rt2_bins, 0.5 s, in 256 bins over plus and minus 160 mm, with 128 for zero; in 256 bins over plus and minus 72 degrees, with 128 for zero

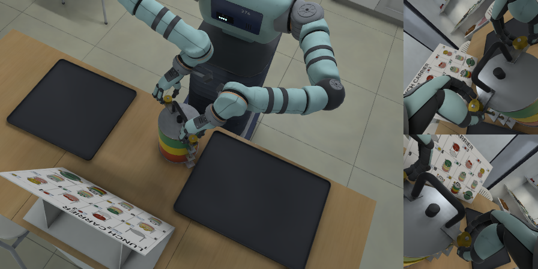R 523 -73 183, 0 0 -100, 77 -64 0, 27, tips 13 19 104, 20 59 105, 5 59 105. L 618 58 185, 0 0 -100, -68 74 0, 27, tips 13 -20 105, 20 -59 105, 5 -59 105. Base. Camera 1118 222 1125, -48 -13 -87, -40 91 8

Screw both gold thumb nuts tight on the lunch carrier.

0 129 128 128 128 128 201 198 128 131 128 128 124 128 128 124 128 129 128 128 128 128 184 201 127 124 128 128 131 128 128 132 128 128 128 128
